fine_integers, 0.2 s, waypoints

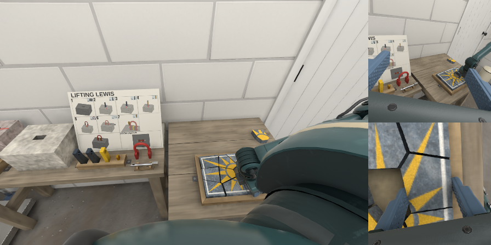R 189 -408 801, -12 -33 -94, -94 33 1, 62. L 344 265 1223, 36 -93 -9, -93 -37 4, 110. Base. Head -32 42. Camera 100 -44 1376, 63 -39 -67, -53 -85 0
18889,-40813,80122,16375,-23113,2834,6211,34373,26472,122331,15682,-10281,14012,11000,0,0,0,-5566,7331

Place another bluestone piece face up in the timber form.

18815,-40762,80103,16404,-23068,2676,7029,34411,26496,122355,15679,-10279,14013,11000,-24,54,4,-5537,7325
